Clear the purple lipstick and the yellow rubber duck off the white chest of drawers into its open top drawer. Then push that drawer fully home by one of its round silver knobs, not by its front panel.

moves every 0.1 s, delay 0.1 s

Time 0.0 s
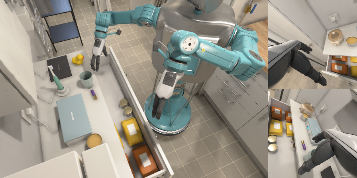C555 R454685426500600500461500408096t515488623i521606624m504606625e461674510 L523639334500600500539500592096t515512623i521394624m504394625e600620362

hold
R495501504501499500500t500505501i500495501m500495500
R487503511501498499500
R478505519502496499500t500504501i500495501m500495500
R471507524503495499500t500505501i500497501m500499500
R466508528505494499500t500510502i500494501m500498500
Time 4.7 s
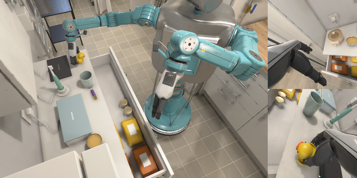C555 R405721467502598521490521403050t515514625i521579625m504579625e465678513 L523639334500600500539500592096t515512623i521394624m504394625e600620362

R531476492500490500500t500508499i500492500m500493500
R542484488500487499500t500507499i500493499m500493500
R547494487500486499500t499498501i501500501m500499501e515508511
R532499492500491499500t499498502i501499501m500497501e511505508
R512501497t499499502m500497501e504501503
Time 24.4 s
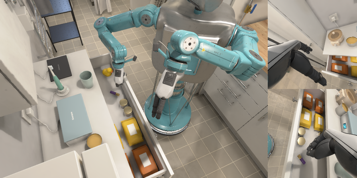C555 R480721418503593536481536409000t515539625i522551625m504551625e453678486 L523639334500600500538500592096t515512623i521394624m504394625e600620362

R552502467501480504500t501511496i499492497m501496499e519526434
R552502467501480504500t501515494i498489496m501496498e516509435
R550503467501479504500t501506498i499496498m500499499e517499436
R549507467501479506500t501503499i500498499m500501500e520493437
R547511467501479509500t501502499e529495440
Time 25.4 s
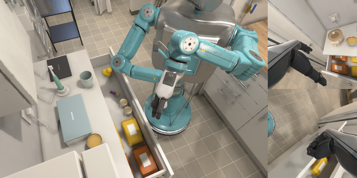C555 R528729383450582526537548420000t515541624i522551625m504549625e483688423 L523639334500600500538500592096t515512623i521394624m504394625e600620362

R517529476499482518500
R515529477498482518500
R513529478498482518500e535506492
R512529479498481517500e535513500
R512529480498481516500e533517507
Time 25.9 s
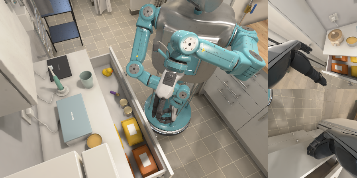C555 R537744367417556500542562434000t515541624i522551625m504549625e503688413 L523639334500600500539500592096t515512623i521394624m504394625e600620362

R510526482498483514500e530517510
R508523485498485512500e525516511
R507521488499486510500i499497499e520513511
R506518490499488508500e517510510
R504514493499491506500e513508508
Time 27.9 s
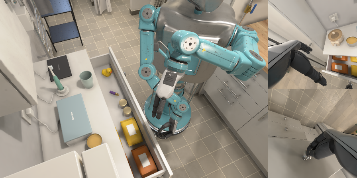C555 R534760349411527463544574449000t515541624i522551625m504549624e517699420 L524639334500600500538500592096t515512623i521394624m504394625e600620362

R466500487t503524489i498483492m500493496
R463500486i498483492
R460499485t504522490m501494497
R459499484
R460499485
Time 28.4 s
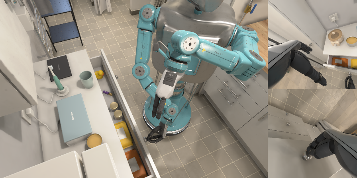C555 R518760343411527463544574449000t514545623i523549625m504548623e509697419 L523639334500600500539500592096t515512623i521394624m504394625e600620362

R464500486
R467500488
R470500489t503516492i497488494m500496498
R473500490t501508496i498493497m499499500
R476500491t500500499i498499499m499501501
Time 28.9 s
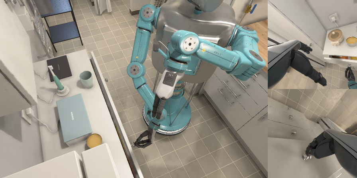C555 R502760336411526463543574448000t515545623i524549625m505548623e502694418 L523639334500600500539500592096t515512623i521394624m504394625e600620362

R479500492t500498500i497501500m499502501
R482500493t500499500m500502502
R484500494
R488499495500500500500
R492500497
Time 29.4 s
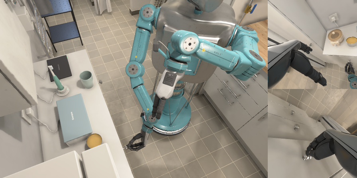C555 R492760332411526463543574448000t514542623i522551625m504548624e501692417 L523639334500600500539500592096t515512623i521394624m504394625e600620362

R497500499m500501500
hold
hold
hold
Rm500499500
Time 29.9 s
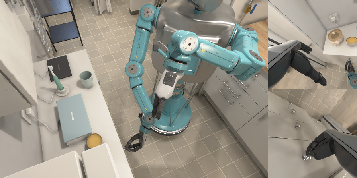C555 R490760331411526463543574448000t514542623i522551625m504550625e500692417 L523639334500600500539500592096t515512623i521394624m504394625e600620362

hold
Ri500498500
hold
R503499501t500499500i500499500m500501500
R512497505t500489502i501511502m500511501
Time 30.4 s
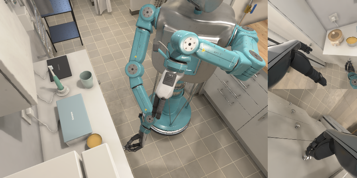C555 R490760331411526463543574448000t514542623i522551626m504549625e500692417 L523639334500600500539500592096t515512623i521394624m504394625e600620362

R522495509t500474502i502526502m498530503
R530493512t500470501i500534501m500530501
R532493513i499522499m501520499e503502500
R530494512t501489499i498511498m501510498
R525494509i498502498
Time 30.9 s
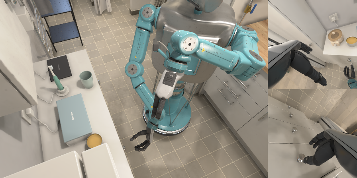C555 R502757336411526463543574448053t514513625i523582627m503580626e500693418 L523639334500600500539500592096t515512623i521394624m504394625e600620362

R519496508t501499500
R512497505
R506498502
hold
hold
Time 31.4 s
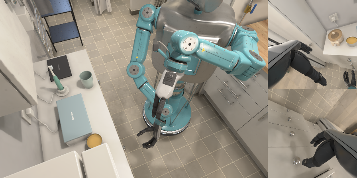C555 R511755340411526463543574448060t515509624i521584625m504584625e502694418 L523639334500600500539500592096t515512623i521394624m504394625e600620362

hold
hold
hold
hold
hold
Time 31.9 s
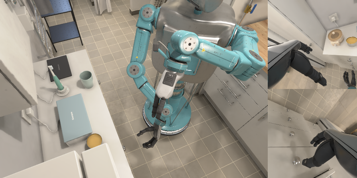C555 R511755340411526463543574448060t515509624i521584625m504584625e502694418 L523639334500600500539500592096t515512623i521394624m504394625e600620362

hold
hold
hold
hold
hold
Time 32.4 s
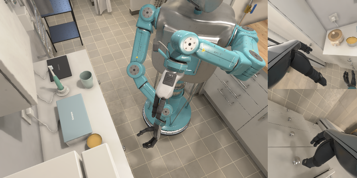C555 R511755340411526463543574448060t515509624i521584625m504584625e502694418 L523639334500600500539500592096t515512623i521394624m504394625e600620362

done
